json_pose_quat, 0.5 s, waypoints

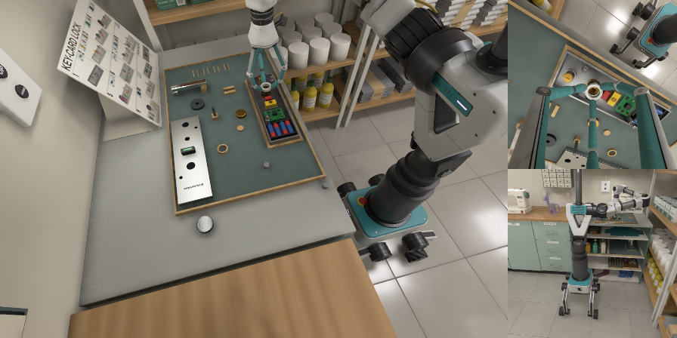R 449 -338 920, 0 2 -100, 0 100 2, 31, tips 0 -19 199, 20 13 199, -19 12 199. Base. Camera 609 313 1466, -7 -53 -84, -97 24 -7
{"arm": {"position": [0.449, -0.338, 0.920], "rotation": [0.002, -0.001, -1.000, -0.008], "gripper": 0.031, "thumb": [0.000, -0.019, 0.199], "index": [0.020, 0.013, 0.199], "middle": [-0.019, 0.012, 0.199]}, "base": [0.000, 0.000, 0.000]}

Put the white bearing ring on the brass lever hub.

{"arm": {"position": [0.449, -0.338, 0.915], "rotation": [0.006, -0.001, -1.000, -0.006], "gripper": 0.016, "thumb": [0.000, -0.013, 0.198], "index": [0.009, 0.007, 0.196], "middle": [-0.009, 0.007, 0.196]}}
